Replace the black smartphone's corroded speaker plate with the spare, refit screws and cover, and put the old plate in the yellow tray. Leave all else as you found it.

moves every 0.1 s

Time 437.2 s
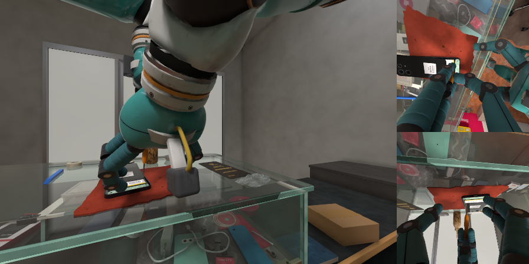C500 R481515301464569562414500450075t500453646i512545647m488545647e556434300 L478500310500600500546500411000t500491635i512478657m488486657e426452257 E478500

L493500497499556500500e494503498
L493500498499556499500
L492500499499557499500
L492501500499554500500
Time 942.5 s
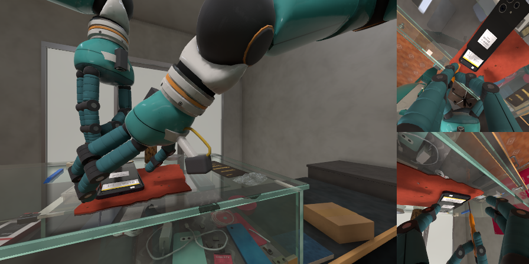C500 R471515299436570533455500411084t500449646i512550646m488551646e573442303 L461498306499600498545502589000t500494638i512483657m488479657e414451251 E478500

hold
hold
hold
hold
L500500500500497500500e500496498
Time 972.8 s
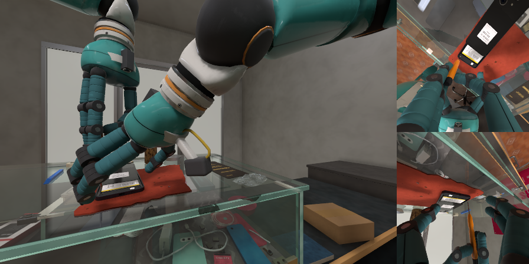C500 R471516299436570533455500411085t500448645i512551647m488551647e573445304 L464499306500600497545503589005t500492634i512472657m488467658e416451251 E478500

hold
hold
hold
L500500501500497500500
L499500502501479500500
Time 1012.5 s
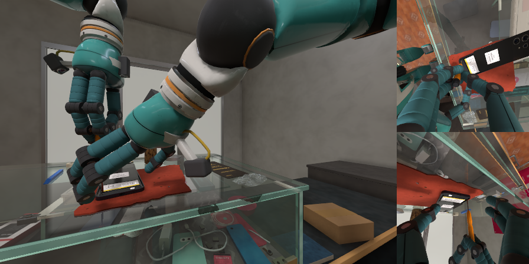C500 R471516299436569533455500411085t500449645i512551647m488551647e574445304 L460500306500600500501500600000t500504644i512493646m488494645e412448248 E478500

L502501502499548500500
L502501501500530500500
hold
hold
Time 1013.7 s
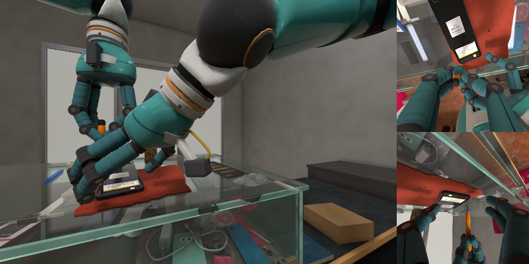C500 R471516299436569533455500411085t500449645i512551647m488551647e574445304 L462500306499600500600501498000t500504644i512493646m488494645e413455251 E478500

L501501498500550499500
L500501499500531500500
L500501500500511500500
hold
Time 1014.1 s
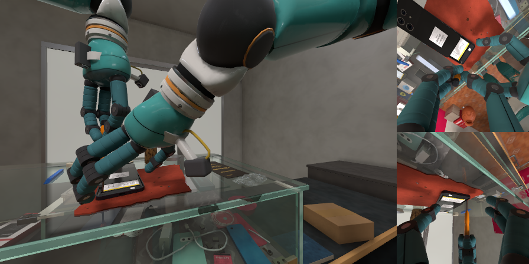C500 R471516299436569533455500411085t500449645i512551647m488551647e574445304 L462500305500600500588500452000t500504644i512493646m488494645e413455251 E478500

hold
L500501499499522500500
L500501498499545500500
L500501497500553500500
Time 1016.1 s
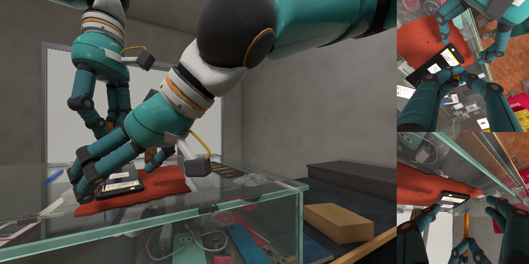C500 R471516299436569533455500411085t500449645i512551647m488551647e574445304 L462498304500600500498500400000t500503644i512493646m488496644e412456250 E478500

L501500503501448501500
L501500502500447500500
L500500502500447500500e502491498
L499500502500448500500
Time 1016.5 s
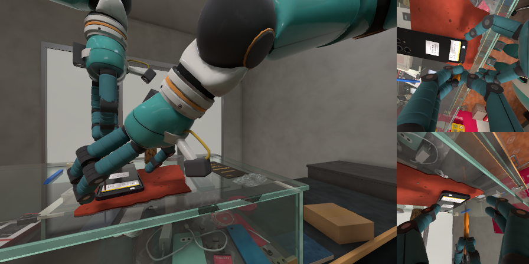C500 R471516299436569533455500411085t500449645i512551647m488551647e574445304 L462499305500600500570500428000t500503644i512493646m488496644e413453250 E478500

L499499502501448501500
L499501502501448500500
L498500502500448500500
L498500502500448500500
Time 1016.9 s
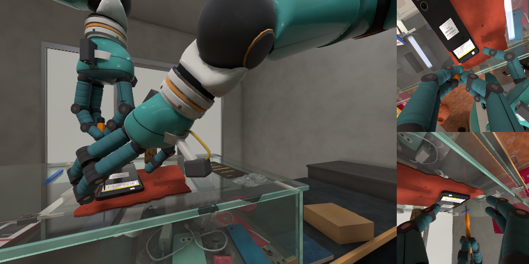C500 R471516299436569533455500411085t500449645i512551647m488551647e574445304 L462499306500600500600500498000t500503644i512493646m488496644e413450249 E478500

L498500501500448501500
L498500500500448501500
L497500500501448500500
L497500500501447500500e500489496
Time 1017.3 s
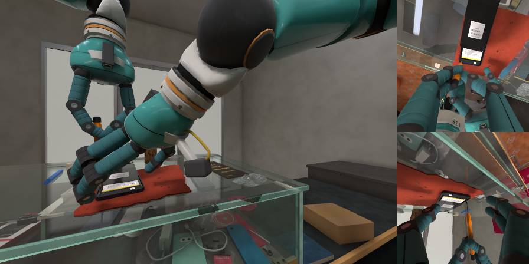C500 R471516299436569533455500411085t500449645i512551647m488551647e574445304 L461499306500600500572500569000t500503644i512493646m488496644e413448248 E478500

L498500499500447500500
L499500499500448501500
L499499499500448501500
L499499498500447500500
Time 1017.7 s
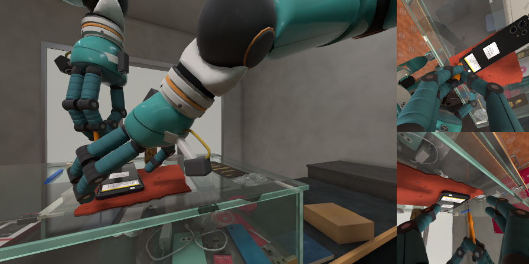C500 R471515299436569533455500411085t500449645i512551647m488551647e574445304 L460498306500600500501500600000t500503644i512493646m488496644e414443247 E478500

L499500497500447500500
L499501497500447500500
L500500498500447500500
L500500498500447501500e504487495
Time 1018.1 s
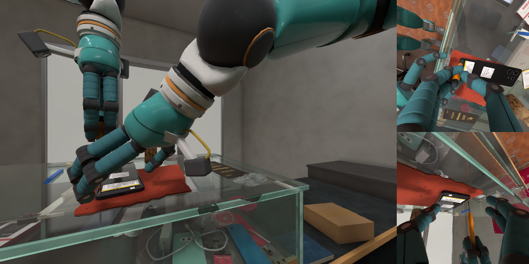C500 R471516299436569533455500411085t500449645i512551647m488551647e574445304 L460498305501600500430500571000t500503644i512493646m488496644e414440245 E478500

L501500498500448501500
L502500498500451500500
L501500499500470500500
L500501499500489500500
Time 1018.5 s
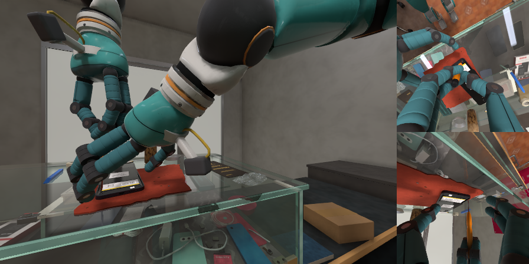C500 R471515299436569533455500411085t500449645i512551647m488551647e574445304 L460498304500600500401500514000t500503644i512493646m488496644e416435243 E478500

L500502500
hold
hold
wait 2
L499501502
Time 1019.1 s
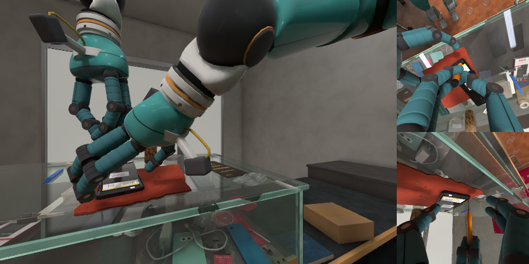C500 R471515299436569533455500411085t500449645i512551647m488551647e574445304 L460499304500600500401500512000t500503644i512493646m488496644e416435243 E478500

L499502504
L500502503
L500501501
hold
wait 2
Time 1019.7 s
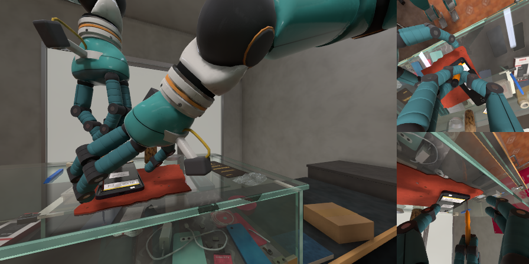C500 R471515299436569533455500411085t500449645i512551647m488551647e574445304 L460499305500600500401500512000t500503644i512493646m488496644e416436244 E478500

hold
hold
hold
L500501500
hold
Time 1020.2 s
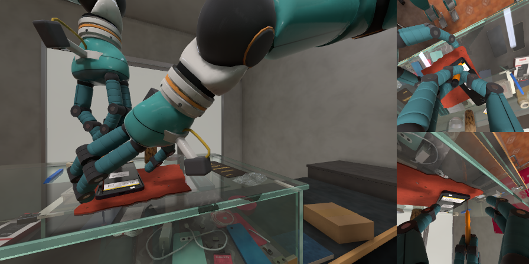C500 R471515299436569533455500411085t500449645i512551647m488551647e574445304 L460499305500600500401500513000t500503644i512493646m488496644e416436244 E478500

L500502500
hold
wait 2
L500501500500521500500
L500501501500543500500
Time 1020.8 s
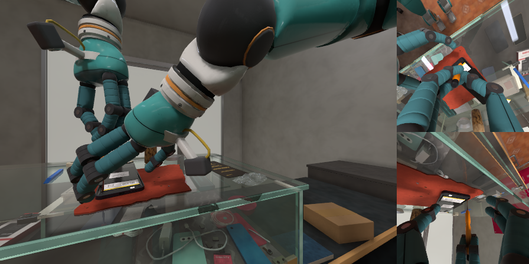C500 R471515299436569533455500411085t500449645i512551647m488551647e574445304 L460500305500600500406500533000t500503644i512494646m488496644e416436244 E478500

L500501501500552500500
L501501501500554500500
L502501501500554500500
L502501501500553500500e499508503
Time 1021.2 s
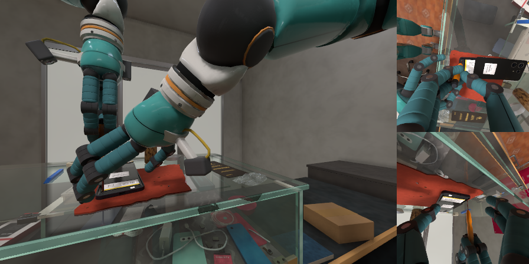C500 R471515299436569533455500411085t500449645i512551647m488551647e574445304 L460500306500600500457500590000t500503644i512493646m488497644e414441246 E478500

L501501501500553500500
L501501500499553500500
L501502500499552500500
L502501500500552499500
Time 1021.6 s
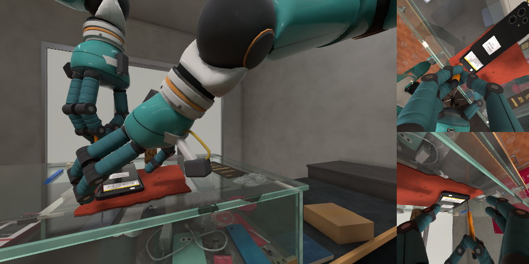C500 R471516299436569533455500411085t500449645i512551647m488551647e574445304 L461500306500600500534500594000t500503644i512493646m488497644e414445248 E478500

L501501499500552499500
L501501499500552500500
L501502499500553500500e499505502
L502501498500553500500m500499501
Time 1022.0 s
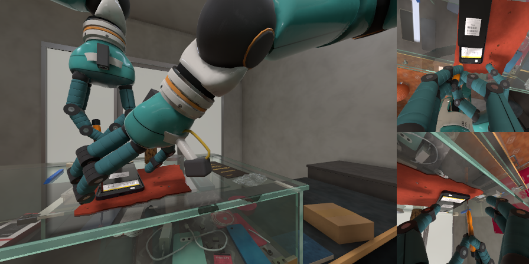C500 R471516299436569533455500411085t500449645i512551647m488551647e574445304 L461500305500600500591500542000t500503644i512493646m488497644e413448249 E478500

L501501498500552500500
L500501499499553499500
L500502499499553499500
L500501499500552500500
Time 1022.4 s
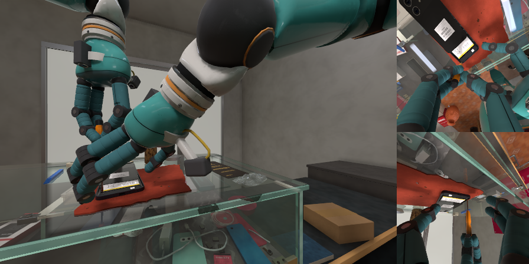C500 R471516299436569533455500411085t500449645i512551647m488551647e574445304 L461500305500600500594500465000t500503644i512493646m488496644e412452249 E478500

L500501498500552500500
L499501498499553500500
L499501499499552500500e499504500
L498502499499553500500
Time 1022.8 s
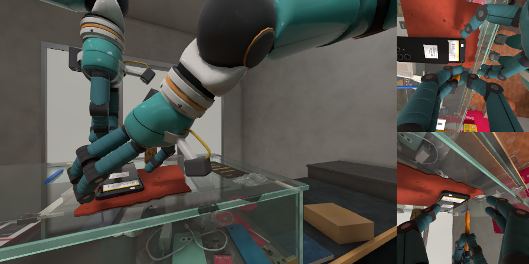C500 R471516299436569533455500411085t500449645i512551647m488551647e574445304 L461500304500600500541500409000t500503644i512493646m488496644e411455250 E478500

L498501499499552499500
L499501499499552499500
L498501500500553500500
L498501500500549500500
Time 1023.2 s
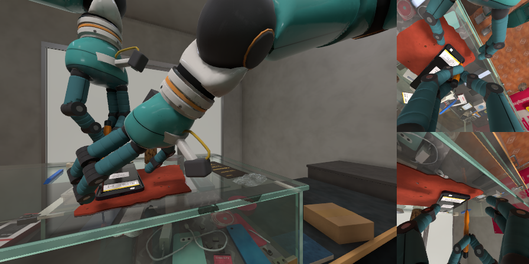C500 R471516299436569533455500411085t500449645i512551647m488551647e574445304 L460500304500600500465500406000t500503644i512493646m488496645e411457250 E478500

L499501500500530500500
L500501500500511500500
hold
hold
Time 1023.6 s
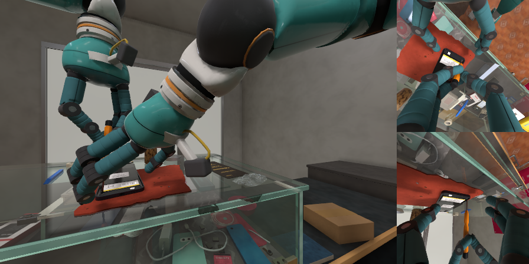C500 R471516299436569533455500411085t500449645i512551647m488551647e574445304 L460500304500600501448501414000t500503644i512493646m488496645e410458250 E478500

L500499500
L500497500499496500500
L500497500500478501500
L501498500500458501500
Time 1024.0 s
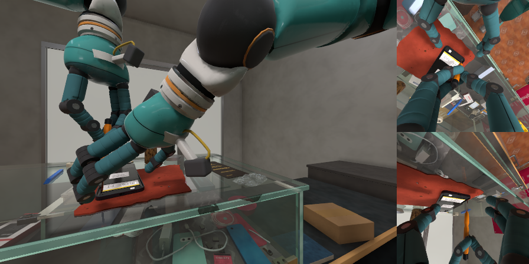C500 R471516299436569533455500411085t500449645i512551647m488551647e574445304 L460499304500600500469500405000t500503644i512494645m488496645e411457250 E478500

L502499500500449500500e501491498
L502500500501448500500
L501500500501448500500
L501500501500448500500
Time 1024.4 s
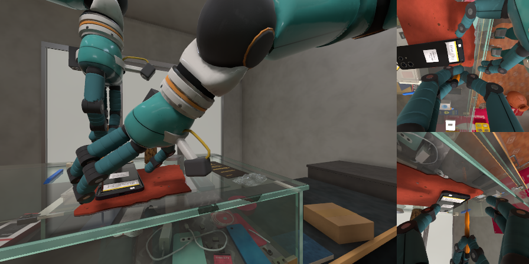C500 R471516299436569533455500411085t500449645i512551647m488551647e574445304 L461499304500600500545500411000t500503644i512494645m488496645e411454250 E478500

L501499501500448500500
L501500501500447501500
L500500501500447501500
L501500501501447500500
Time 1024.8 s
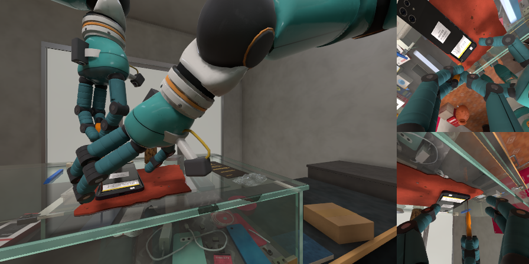C500 R471516299436569533455500411085t500449645i512551647m488551647e574445304 L461499305500600500595500470000t500503644i512494645m488496645e412452249 E478500

L500500502501448500500
L500500502500449500500e503490498
L500500502500447500500
L500500501500447501500
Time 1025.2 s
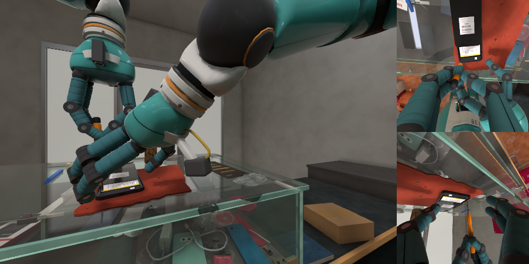C500 R471516299436569533455500411085t500449645i512551647m488551647e574445304 L461499305500600500589500546000t500503644i512494645m488496645e413448248 E478500

L499500501500447501500
L499500501501448500500
L498500500501448500500
L499500500500448500500
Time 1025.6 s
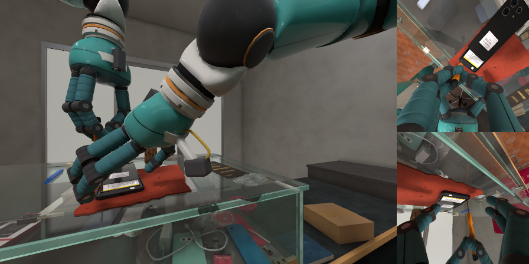C500 R471516299436569533455500411085t500449645i512551647m488551647e574445304 L461499306500600500530500595000t500503644i512494645m488496645e413445247 E478500

L499500500500448501500
L499500500500447501500
L499500500500448500500e503488496
L498500500500448500500
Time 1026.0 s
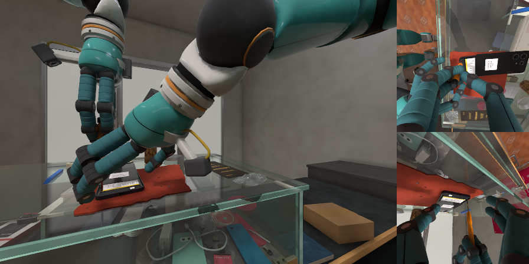C500 R471516299436569533455500411085t500449645i512551647m488551647e574445304 L460499306500600500453500588000t500503644i512494645m488496645e415441246 E478500

L498499499500447500500
L499499498500448500500
L500500499500448501500
L500500499500451501500
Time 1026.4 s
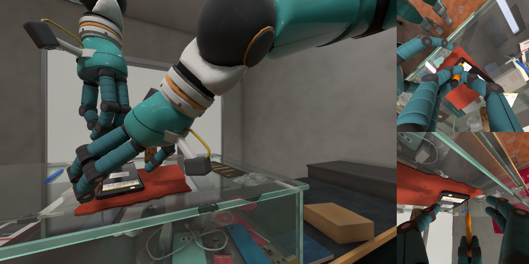C500 R471515299436569533455500411085t500449645i512551647m488551647e574445304 L460499305500600500404500530000t500503644i512494645m488496645e416437245 E478500

L500501499500470500500
L500502499500489500500
hold
hold
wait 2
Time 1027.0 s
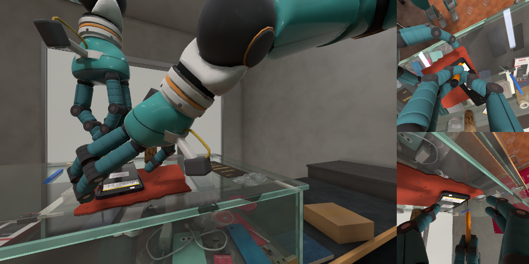C500 R471515299436569533455500411085t500449645i512551647m488551647e574445304 L460499305500600500401500512000t500503644i512494645m488496645e416435244 E478500

hold
L500500501
L500501502
hold
L500500500
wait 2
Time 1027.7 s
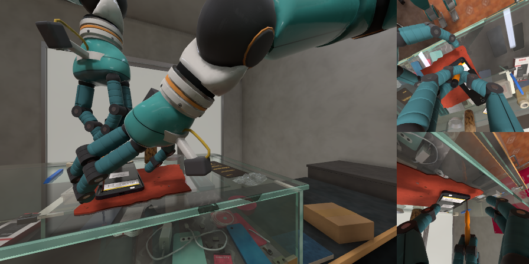C500 R471515299436569533455500411085t500449645i512551647m488551647e574445304 L460499305500600500401500512000t500503644i512494645m488496645e417436244 E478500

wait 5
L500501499
hold
L500501500
hold
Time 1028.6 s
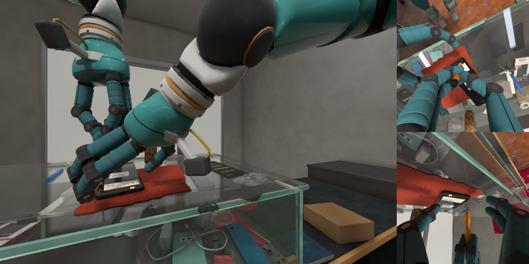C500 R471515299436569533455500411085t500449645i512551647m488551647e574445304 L460500305500600500401500512000t500503644i512494645m488496645e416436244 E478500

hold
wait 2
L500501501500522500500
L500501501500544500500
L501501501500552499500
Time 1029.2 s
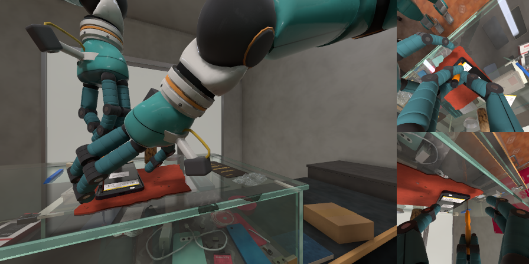C500 R471515299436569533455500411085t500449645i512551647m488551647e574445304 L460500305500600500410500543000t500503644i512494645m488496645e416438245 E478500

L501501501500552499500
L500501501500552500500e499507503
L501501501500552500500
L502501500500553500500
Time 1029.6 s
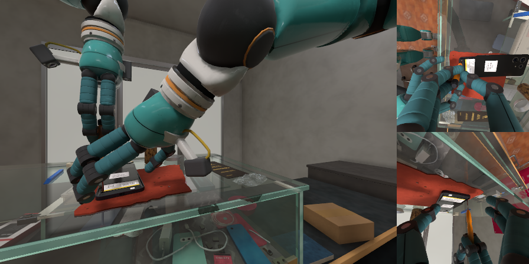C500 R471516299436569533455500411085t500449645i512551647m488551647e574445304 L460500306500600500467500594000t500503644i512494646m488496645e415442246 E478500

L501501500500552500500
L501501500500552500500
L502500500499553500500
L502500499500553500500
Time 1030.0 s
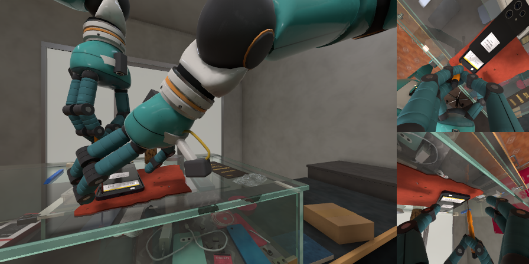C500 R471516299436569533455500411085t500449645i512551647m488551647e574445304 L461500306500600500543500590000t500503644i512493646m488496645e414446248 E478500

L501501499500553499500
L500501499500553499500
L501501499499552500500e499504501
L501501499500552500500
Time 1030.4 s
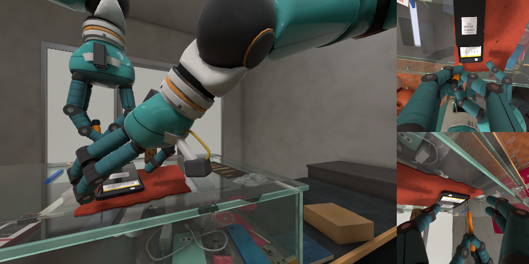C500 R471516299436569533455500411085t500449645i512551647m488551647e574445304 L461500305500600500594500533000t500503644i512493646m488496645e413449249 E478500

L501501498500553500500
L500501498499552500500
L499501499499553500500
L499501499499552499500
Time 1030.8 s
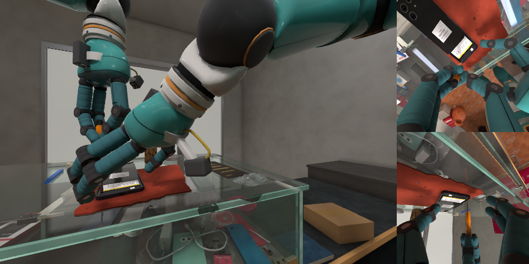C500 R471516299436569533455500411085t500449645i512551647m488551647e574445304 L461500305499600500590501456000t500503644i512493646m488496645e412452249 E478500

L499501499499553499500
L499501499500553500500
L498501499500552500500
L499501499499552500500e499503500
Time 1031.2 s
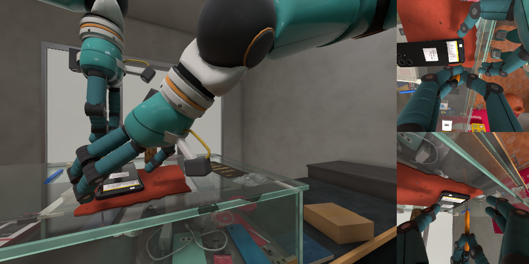C500 R471516299436569533455500411085t500449645i512551647m488551647e574445304 L461500304500600500532500405000t500503644i512493646m488496645e411456250 E478500

L499501500499552500500
L498501500499552499500
L498501501499549499500
L499501501500531500500
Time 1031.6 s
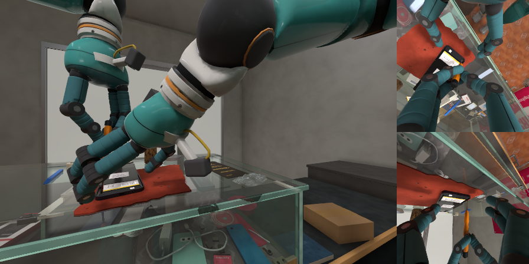C500 R471516299436569533455500411085t500449645i512551647m488551647e574445304 L460500304500600500457500410000t500503644i512493645m488496645e411458250 E478500

hold
hold
L500501500500500500500
hold
hold
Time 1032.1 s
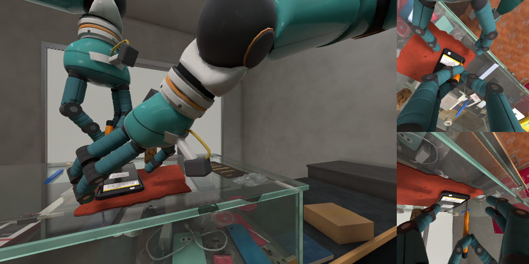C500 R471516299436569533455500411085t500449645i512551647m488551647e574445304 L460500304500600500448500414000t500503644i512493645m488495645e411458250 E478500

L500498500
L500496500500496500500
L500496500500478500500
L501498499500458501500
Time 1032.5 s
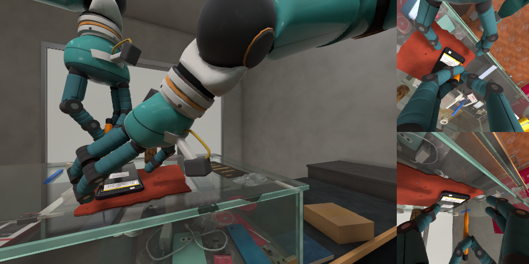C500 R471516299436569533455500411085t500449645i512551647m488551647e574445304 L460499304500600500460500408000t500503644i512494645m488495645e411457250 E478500

L502499499500449501500
L502499500501448500500
L501500501501448500500e501492498
L501500501500447500500
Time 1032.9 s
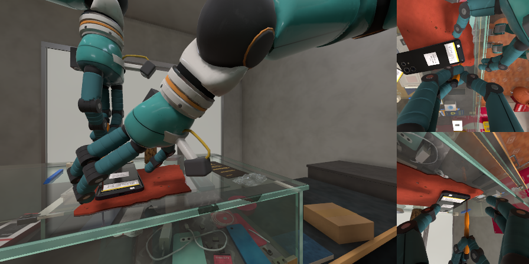C500 R471516299436569533455500411085t500449645i512551647m488551647e574445304 L461499304500600500536500407000t500503644i512494645m488495645e411454250 E478500

L501500501500448500500
L501501501500448500500
L500500501500447501500
L500499501501447501500
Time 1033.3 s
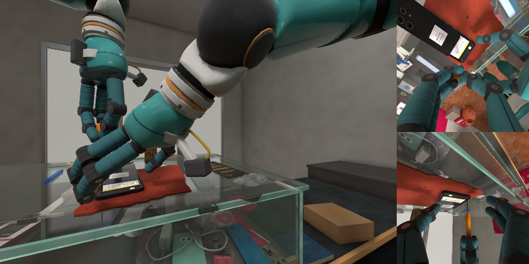C500 R471516299436569533455500411085t500449645i512551647m488551647e574445304 L461499305500600500592500460000t500503644i512494645m488495645e412452249 E478500

L501500501501448500500e502490497
L500500501501448500500
L500499501500448500500
L499501501500448500500
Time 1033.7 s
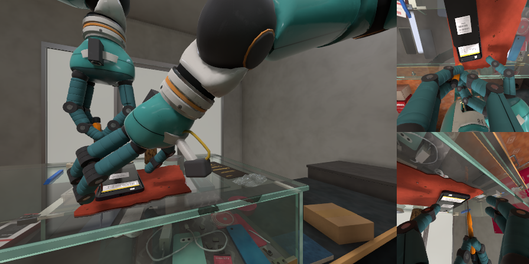C500 R471516299436569533455500411085t500449645i512551647m488551647e574445304 L461499305500600500593500537000t500503643i512494645m488495645e413448248 E478500

L500500502500448500500
L499500501500448500500
L499500501500447501500
L499500500500447501500
